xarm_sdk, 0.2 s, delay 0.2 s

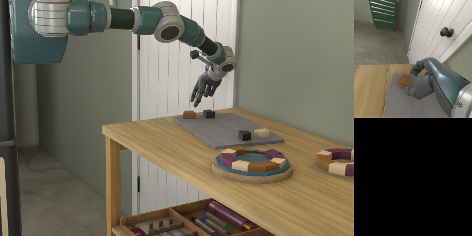R 597 145 78, -36 11 -93, 24 97 2, 41, tips 15 19 125, 24 75 125, 6 75 125, -10 40 66, -21 39 60. Base. Camera -103 -1838 565, 29 92 -25, 95 -30 2
arm.set_servo_cartesian([596.8, 144.7, 78.3, 178.6, -21.8, 166.3])
arm.set_gripper_position(366)
arm.move_thumb(15.2, 18.6, 124.5)
arm.move_index(23.7, 75.3, 125.3)
arm.move_middle(6.0, 74.6, 124.9)
arm.move_ring(-9.8, 40.0, 66.3)
arm.move_little(-21.3, 39.5, 60.1)
base.move(0.0, 0.0, 0.0)

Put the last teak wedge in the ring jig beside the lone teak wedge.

arm.set_servo_cartesian([593.7, 159.7, 70.5, 180.0, -23.1, 168.6])
arm.set_gripper_position(364)
arm.move_thumb(15.3, 18.6, 124.6)
arm.move_index(24.4, 74.9, 125.1)
arm.move_middle(6.0, 74.7, 125.0)
arm.move_little(-21.1, 39.5, 60.1)
base.move(-0.1, -0.2, 0.0)
